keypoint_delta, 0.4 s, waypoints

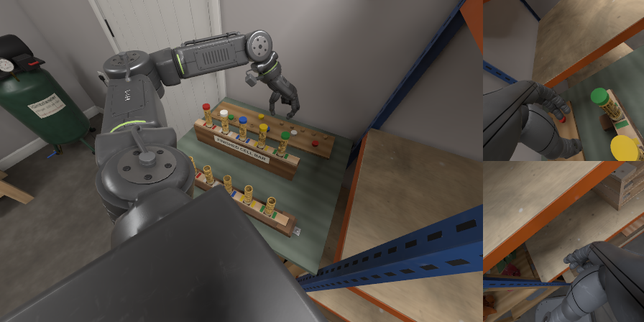R 367 490 -213, -63 48 61, 74 62 28, 81, tips 13 -10 103, 18 89 104, 3 90 105, -11 90 102, -24 88 86. L 125 369 467, -1 100 -1, -97 0 25, 36, tips 12 -15 105, 20 -63 105, 5 -63 105, -8 -34 56, -18 -33 50. Base. Head 53 53. Camera 595, 0 80 61, 100 0 0

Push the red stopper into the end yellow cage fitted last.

R500500500500500500500500500 L649591545505499496499499509t500499499i500500500m500500500r500500500l501500500 B500500500
